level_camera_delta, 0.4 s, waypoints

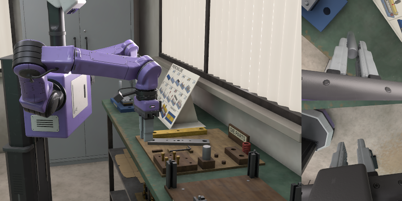R -15 416 1169, 0 100 0, 37 0 -93, 22. L -92 453 2102, 10 99 13, 79 0 -61, 19. Base. Camera 1404, 0 25 97, 100 0 0

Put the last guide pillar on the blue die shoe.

R500500499 L474515575500481500481 B500500500
